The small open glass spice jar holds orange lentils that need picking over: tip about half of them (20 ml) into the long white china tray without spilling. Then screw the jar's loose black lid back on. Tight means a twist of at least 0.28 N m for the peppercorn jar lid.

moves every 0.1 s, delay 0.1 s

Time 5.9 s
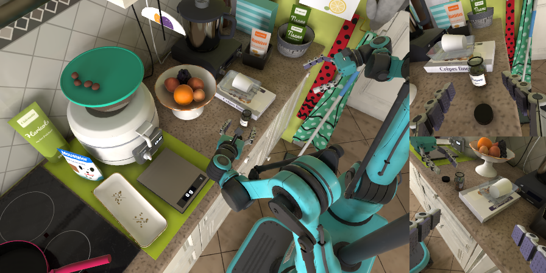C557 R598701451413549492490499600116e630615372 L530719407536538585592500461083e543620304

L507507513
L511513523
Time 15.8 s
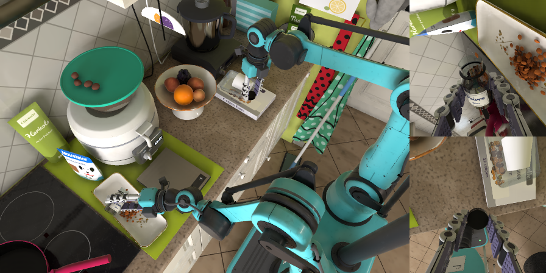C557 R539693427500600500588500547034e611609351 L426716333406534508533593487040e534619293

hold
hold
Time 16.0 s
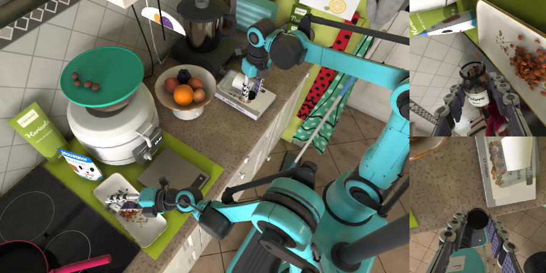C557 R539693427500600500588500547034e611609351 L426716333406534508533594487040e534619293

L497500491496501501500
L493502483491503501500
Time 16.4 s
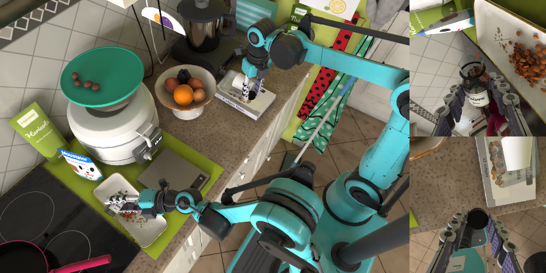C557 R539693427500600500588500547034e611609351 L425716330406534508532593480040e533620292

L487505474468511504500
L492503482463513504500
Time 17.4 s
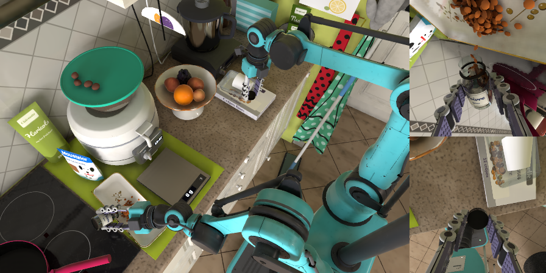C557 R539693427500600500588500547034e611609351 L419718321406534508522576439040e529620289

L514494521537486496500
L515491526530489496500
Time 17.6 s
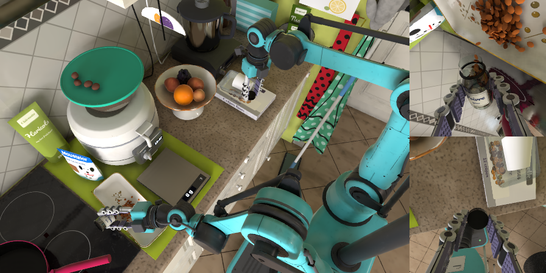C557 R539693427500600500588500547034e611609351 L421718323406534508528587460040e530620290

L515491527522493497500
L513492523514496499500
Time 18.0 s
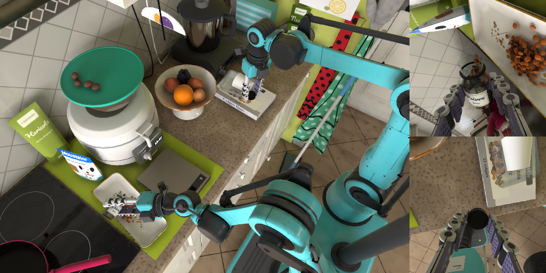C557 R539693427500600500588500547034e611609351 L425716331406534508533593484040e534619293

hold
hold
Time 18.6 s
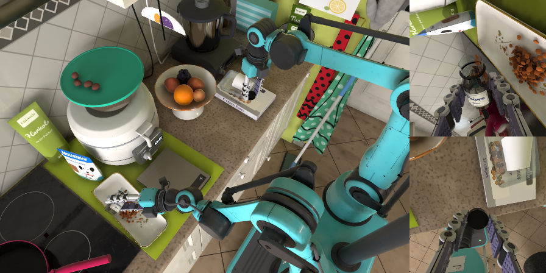C557 R539693427500600500588500547034e611609351 L426716333406534508533593486040e534619293

L516498512506505499500
L531498523512510497500
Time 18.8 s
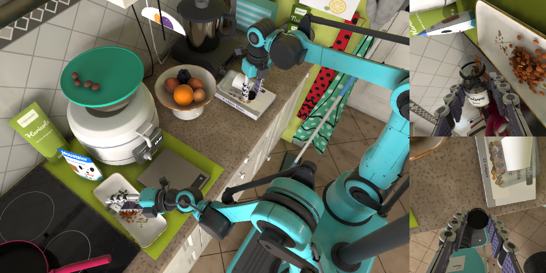C557 R539693427500600500588500547034e611609351 L427716333406534510533594487040e535619293

L544498533517515495500
L555498541520518492500
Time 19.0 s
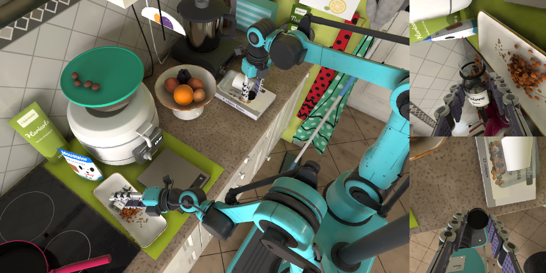C557 R539693427500600500588500547034e611609351 L432716337408535517534594492040e537618292

L561497547522520490500
L564498549522521487500
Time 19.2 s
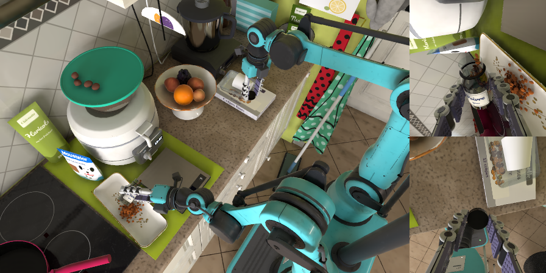C557 R539693427500600500588500547034e611609351 L440716345411535530537593499040e540616291

L565498550521521485500
L566499550519521482500
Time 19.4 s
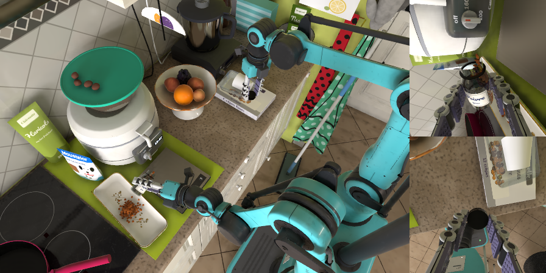C557 R539693427500600500588500547034e611609351 L450716353418537544543590506040e543615291

L567499550518522480500
L567499550517522479500
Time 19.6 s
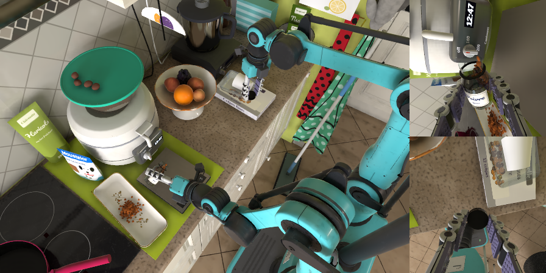C557 R539693427500600500588500547034e611609351 L460717361427539556552585510040e546614290

L567499550516522478500
L567499550516522478500
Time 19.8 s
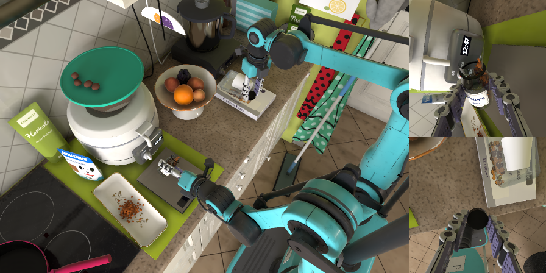C557 R539693427500600500588500547034e611609351 L470717370439540568563577511040e547614290

L568499550515522478500
L568499550513521477500
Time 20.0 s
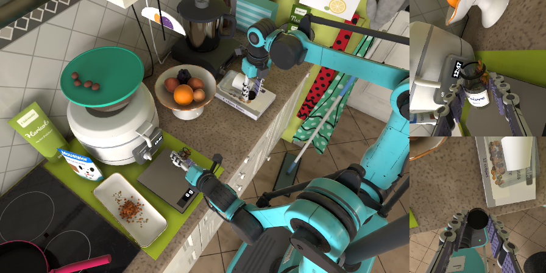C557 R539693427500600500588500547034e611609351 L480717378452541578573568509040e547614291

L568500550510521476500
L568500549506521475500
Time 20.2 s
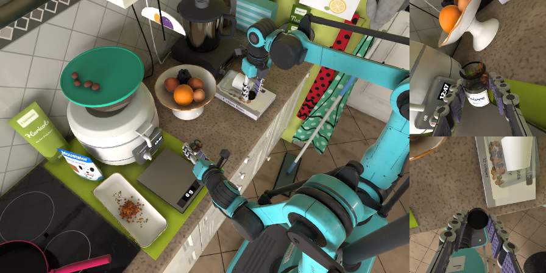C557 R539693427500600500588500547034e611609351 L491718386466540585581558505040e547615294

L568500548502522474500
L568500548500522474500
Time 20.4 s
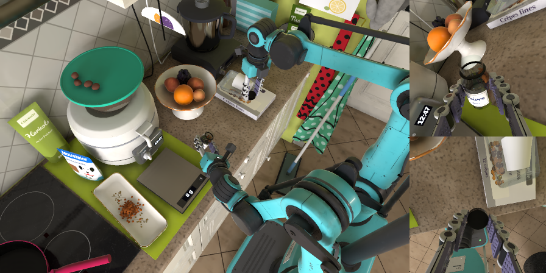C557 R539693427500600500588500547034e611609351 L501718395481540590589546498040e547616296

L568500548498522473500
R500502498500499500500 L567501547498521474500
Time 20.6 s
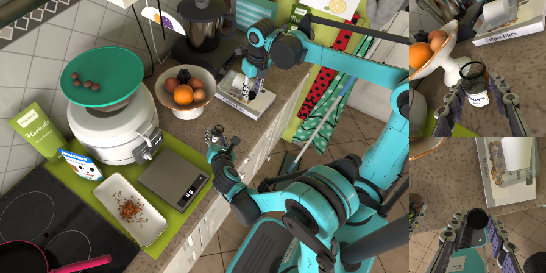C557 R539693427500600500588500547034e611609351 L511719403498542591593533487040e547617299

R500507496500498500500 L565502545498520474500
R498515493500497500500 L557507540498517478500
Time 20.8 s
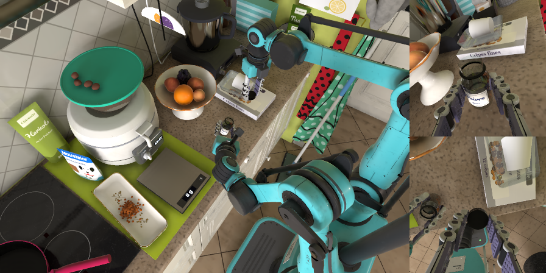C557 R539694427500600500588500547034e611609351 L522719411514542590595519476040e546619304

R497521491500496500500 L548512533499514482500
R497526491500495500500 L534517522499509489500
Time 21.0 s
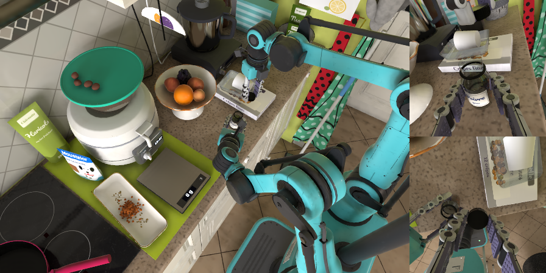C557 R539697426500600500587500549034e611610351 L531720418527540588594507467040e545623310

R497527491500495500500 L521519513500506494500
R498524492 L511516506500503497500
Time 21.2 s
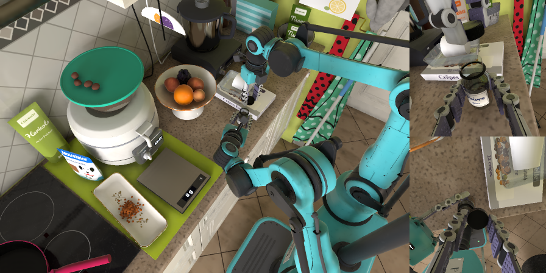C557 R538701425500600500586500551034e610610352 L536724422534538586593502463040e543626315

R499519494 L504511502
R500513496500499500500
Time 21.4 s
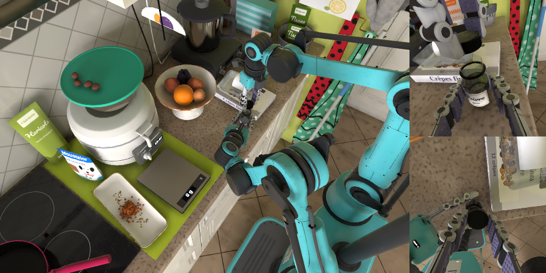C557 R538706424500600500585500553034e609610352 L537727424536537586592500461040e542628317

R500508498
hold
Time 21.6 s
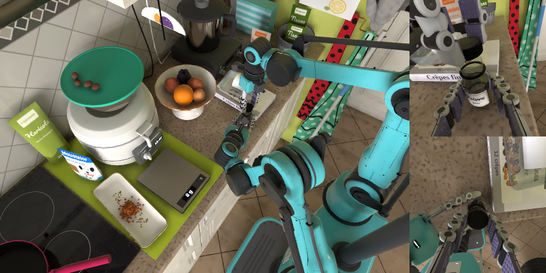C557 R538708424500600500585500553034e608610353 L537728424536537586592500461040e542629318

L500499498
hold
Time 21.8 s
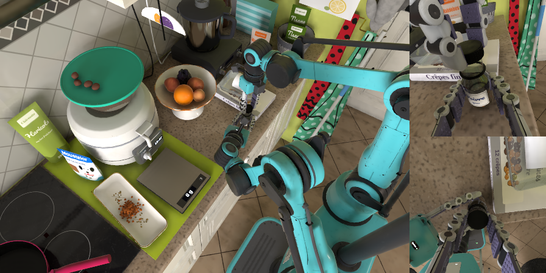C557 R538709424500600500585500553034e608610353 L537728424536537585592500461040e542629318

hold
hold
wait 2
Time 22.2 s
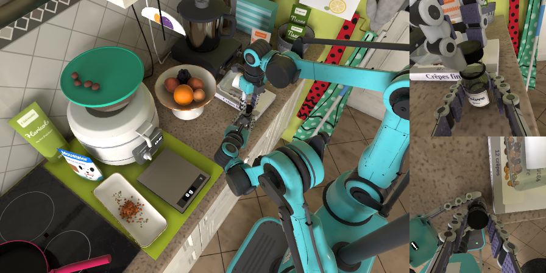C557 R538709424500600500585500553034e608610353 L537728424536537586592500461040e542629318

R499498497 L500498498
hold
hold
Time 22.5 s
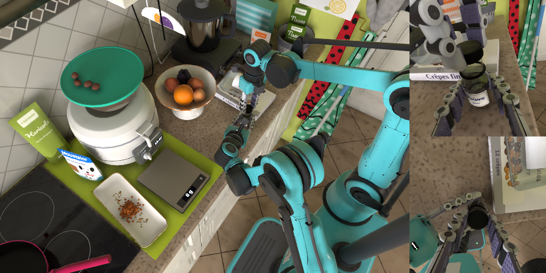C557 R538709424500600500585500553034e608610353 L537728423536537585592500461040e542629318

L500498498
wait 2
R500500499
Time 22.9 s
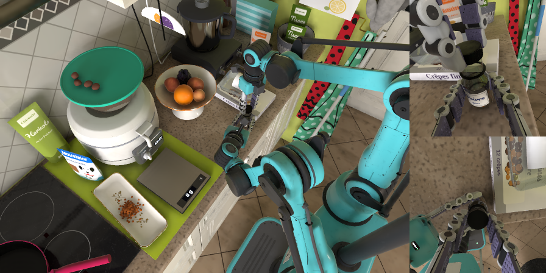C557 R538709423500600500585500553034e608610353 L537728423536537585592500461040e542629318

R500501498
R500502498
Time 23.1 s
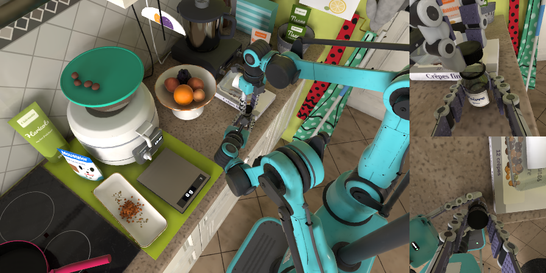C557 R538709424500600500585500553034e608610353 L537728423536537585592500461040e542629318

R500502498
R500502499
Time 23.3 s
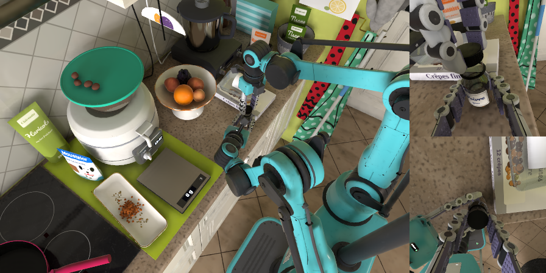C557 R538710423500600500585500553034e608610353 L537728423536537585592500461040e542629318

R501502499
R501502499
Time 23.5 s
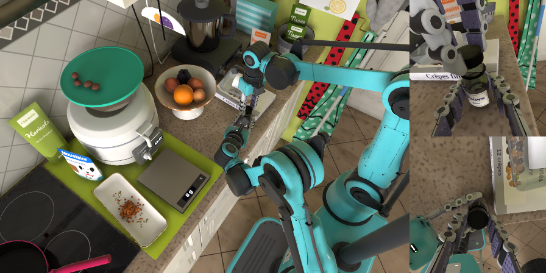C557 R537710423500600500585500553034e608610354 L537728423536537585592500461040e542629318

hold
R500500498
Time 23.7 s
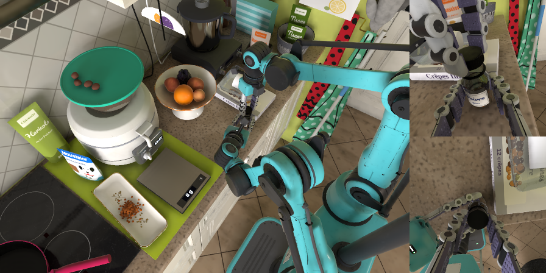C557 R538711424500600500585500553034e608610354 L537728423536537585592500461040e542629318

hold
R500499498
hold
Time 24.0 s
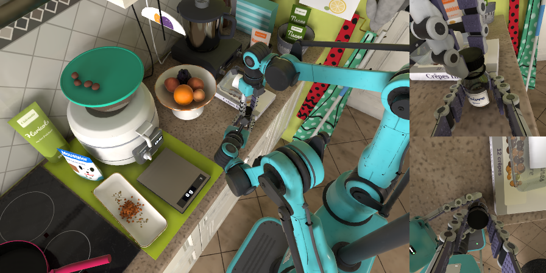C557 R538711423500600500585500553034e607610354 L537728423536537585592500461040e542629318

hold
R500500499
R500502499
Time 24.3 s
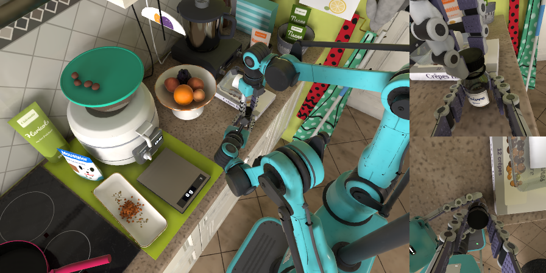C557 R538711423500600500585500553034e607610354 L537728423536537585592500461040e542629318

R500503499
R500503499500502500500
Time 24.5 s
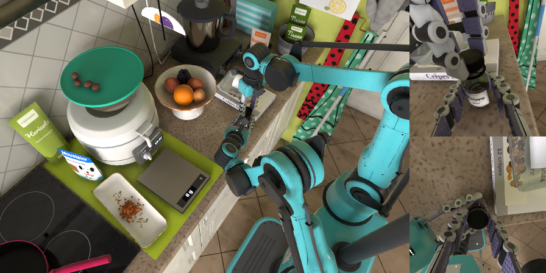C557 R538712423500600500585500553034e607610354 L537728423536538585592500461040e542628318

R501501498500512500500 L500498498
R500502499500525500500
